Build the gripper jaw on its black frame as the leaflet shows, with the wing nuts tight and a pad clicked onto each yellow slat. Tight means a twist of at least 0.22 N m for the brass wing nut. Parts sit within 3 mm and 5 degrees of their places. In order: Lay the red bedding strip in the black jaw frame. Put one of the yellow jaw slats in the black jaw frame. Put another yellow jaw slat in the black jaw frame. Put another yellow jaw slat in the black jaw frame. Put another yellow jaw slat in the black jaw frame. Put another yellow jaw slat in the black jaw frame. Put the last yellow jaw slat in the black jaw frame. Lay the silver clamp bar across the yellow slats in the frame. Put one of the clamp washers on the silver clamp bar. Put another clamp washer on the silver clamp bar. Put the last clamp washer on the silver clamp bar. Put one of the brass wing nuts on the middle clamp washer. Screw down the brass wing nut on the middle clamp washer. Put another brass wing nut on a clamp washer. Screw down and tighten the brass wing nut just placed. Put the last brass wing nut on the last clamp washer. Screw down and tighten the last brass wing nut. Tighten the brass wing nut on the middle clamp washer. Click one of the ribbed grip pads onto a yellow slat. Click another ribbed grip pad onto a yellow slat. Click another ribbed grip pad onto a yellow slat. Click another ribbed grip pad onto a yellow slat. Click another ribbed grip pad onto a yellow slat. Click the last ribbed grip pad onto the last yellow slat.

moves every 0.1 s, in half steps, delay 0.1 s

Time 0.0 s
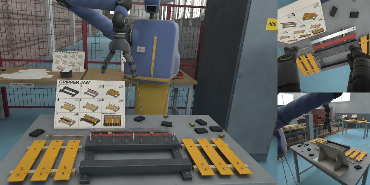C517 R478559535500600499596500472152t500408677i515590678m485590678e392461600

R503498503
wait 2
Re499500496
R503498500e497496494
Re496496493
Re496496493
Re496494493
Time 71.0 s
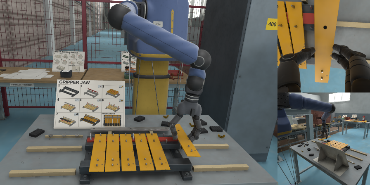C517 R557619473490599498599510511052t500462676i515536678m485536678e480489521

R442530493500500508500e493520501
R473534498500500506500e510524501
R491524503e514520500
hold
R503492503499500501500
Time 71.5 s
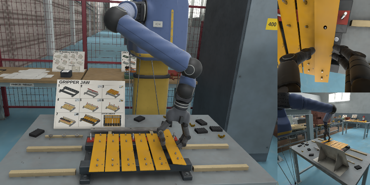C517 R546627471485599498598515511052t500462676i515536678m485536678e476492522

hold
hold
hold
R501496501
R501500501500500503500
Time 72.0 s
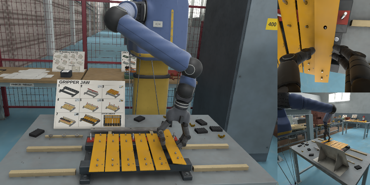C517 R546627471485599498598515511052t500462676i515536678m485536678e476492522

R503506503
R503508503500500503500
R500508503
R500506503499500501500
R500506503
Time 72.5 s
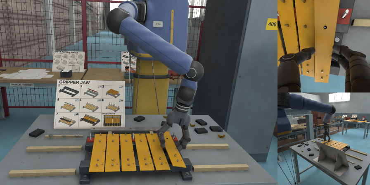C517 R546630471483598498598517511052t500462676i515536678m485536678e479494522

hold
R503496503
hold
hold
R501496504t500515497i500488498m500488498
Rt500505499i500496499m500496499
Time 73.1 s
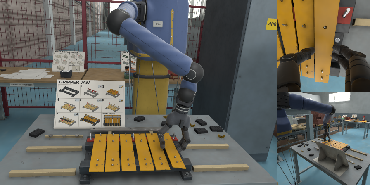C517 R546631471483598498598518511052t500462676i515536678m485536678e479495522

Rt500499500i500501500m500501500
R501494501t500498500i500502500m500502500
Rt500496500i500503500m500503500
Ri500504500m500504500
hold
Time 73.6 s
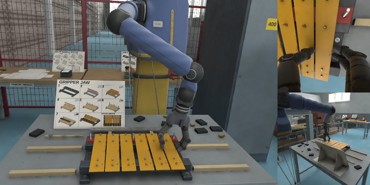C517 R546631471483598498598518511058t500459676i515539678m485539678e479495522

Rt500498500
hold
Ri500501500m500501500
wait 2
R501480504
R500462506500498500500t500504500i500496500m500496500
R493452513503488500500i500495500m500495500
